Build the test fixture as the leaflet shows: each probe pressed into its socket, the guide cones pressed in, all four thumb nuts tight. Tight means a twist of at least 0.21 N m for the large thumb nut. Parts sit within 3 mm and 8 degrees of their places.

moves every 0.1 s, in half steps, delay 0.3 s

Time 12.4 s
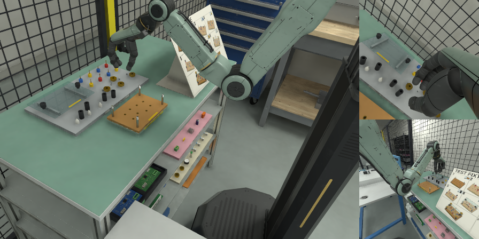C538 R457625485495600502407495536026t519534649i531578650m508578649r487548580e559616453

R439530568503506504500
R439532566502506502500
R438532564
R445530557501504504500
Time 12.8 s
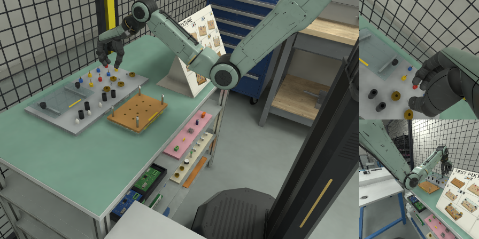C538 R443632500495600502409495540026t519534649i531578650m508578649r487548580e549611460

R456528547501506504500
R473526529
R484520515
R495512505
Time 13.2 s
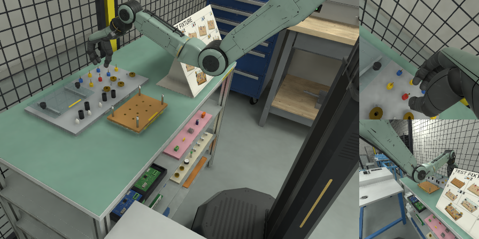C538 R430639513496600502410495543026t519534649i531578650m508578649r487548580e539603467

hold
hold
hold
R501514496502500500500
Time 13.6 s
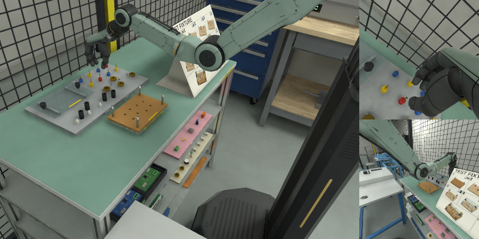C538 R427643516495600502411495544026t519534649i531578650m508578649r487548580e536600469

R504530491
R505544493
R502548498500500502500
R500544500
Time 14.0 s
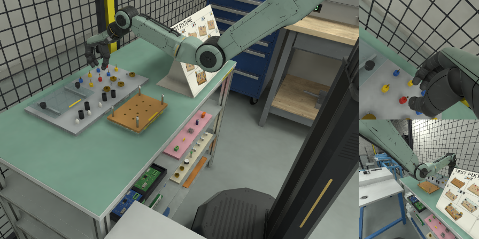C538 R427645516495600503411494544026t519534649i531578650m508578649r487548580e537600469

R500538502
R500530500
R502522500
R502512500
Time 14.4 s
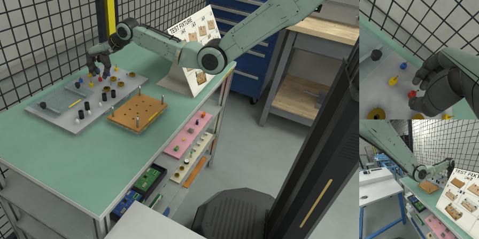C538 R428655515494600503411494544026t519534649i531578650m508578649r487548580e538602468

hold
hold
hold
R500504500
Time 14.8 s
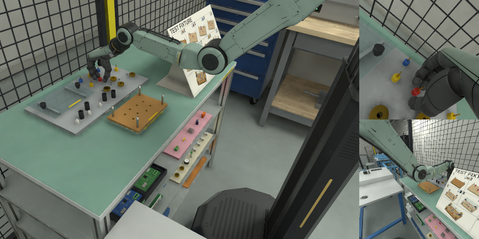C538 R428658515494600503411493544025t520534649i531578650m508578649r487548580e538602468

R500502500t500501500i500499500m500499500
Rt500505500i500496500m500496500
hold
Ri500496500m500496500
Rt500504500i500496500m500496500
Rt500504500i500496500m500496500
Rt500504500i500496500m500496500
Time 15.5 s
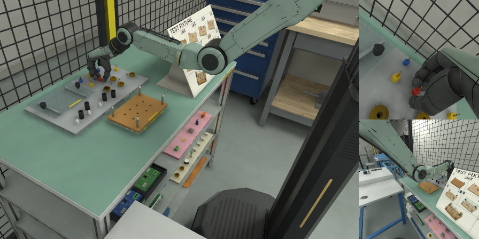C538 R428658515494600503411493544019t520537649i531575650m508575649r487548580e538602468

Rt500504500i500496500m500496500
Rt500504500i500495500m500496500
Rt500503499i500499499m500499499
Rt500508497i499497498m500497498r500501498
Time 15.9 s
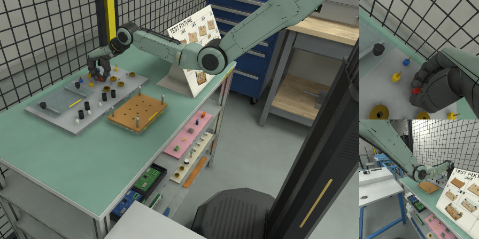C538 R428659515494600503411493544011t520541649i531571650m508571650r487548580e538602468

Rt501514495i498495498m500495497r500500496
Rt501515495m500494497
Ri499493498m500493497r500500496
Rt501513496r500500497
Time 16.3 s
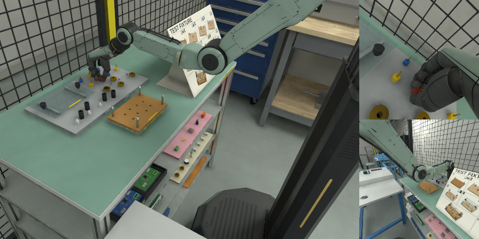C538 R428659515494600503411493544008t520542649i531569649m508569649r487548579e538602468

Rr500500497
Rr500501497
R500498500
R500486500r500501497
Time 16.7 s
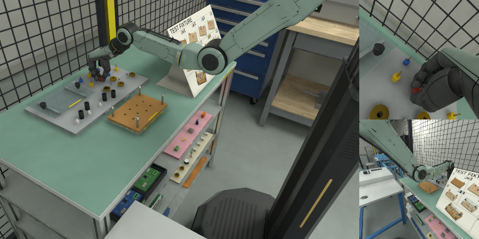C538 R428659515494600503411493544006t520544648i531569650m508569649r487549574e538602468

R500472498
R506460489r500501497
R514456477
R530462452
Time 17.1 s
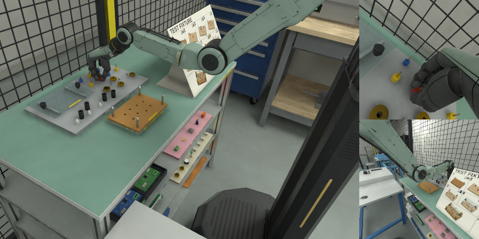C538 R428658515494600503411493544006t520544648i531569650m508569649r487550571e538602468

R544474427r500501499
R550482414
R551486414
R551488414
